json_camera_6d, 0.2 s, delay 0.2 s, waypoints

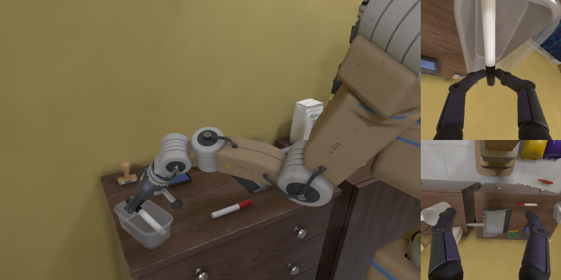R 359 -136 684, -1 91 42, -88 19 -43, 126, tips 0 -74 146, 0 74 147. L -192 169 726, -51 60 62, -48 41 -78, 12, tips 0 14 146, 0 -15 146. Camera 1333, 1 -91 -42
{"right": {"position": [0.359, -0.136, 0.684], "rotation": [0.468, 0.372, -0.801, -0.884, 0.191, -0.427], "gripper": 0.126, "thumb": [0.000, -0.074, 0.146], "index": [0.000, 0.074, 0.147]}, "left": {"position": [-0.192, 0.169, 0.726], "rotation": [0.716, 0.694, -0.077, -0.477, 0.406, -0.780], "gripper": 0.012, "thumb": [0.000, 0.014, 0.146], "index": [0.000, -0.015, 0.146]}}

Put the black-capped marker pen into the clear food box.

{"right": {"position": [0.359, -0.136, 0.684], "rotation": [0.468, 0.373, -0.801, -0.884, 0.190, -0.428], "gripper": 0.126, "thumb": [0.000, -0.074, 0.146], "index": [0.000, 0.074, 0.147]}, "left": {"position": [-0.192, 0.169, 0.725], "rotation": [0.716, 0.693, -0.083, -0.481, 0.404, -0.778], "gripper": 0.031, "thumb": [0.000, 0.023, 0.146], "index": [0.000, -0.023, 0.147]}}
